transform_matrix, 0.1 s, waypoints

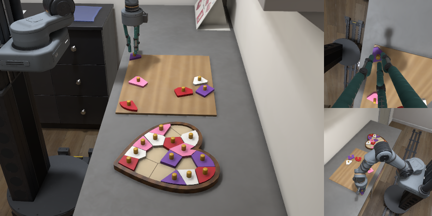R 407 333 852, 0 0 -100, 53 85 0, 27. Base. Camera 671 -1296 1622, -7 83 -56, 100 8 0
matrix: -0.851 0.525 -0.002 0.407 0.525 0.851 0.004 0.333 0.004 0.003 -1.000 0.852; gripper: 0.027
base: 0.000 0.000 0.000

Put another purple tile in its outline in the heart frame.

matrix: -0.846 0.533 -0.001 0.408 0.533 0.846 -0.003 0.333 -0.001 -0.003 -1.000 0.838; gripper: 0.008
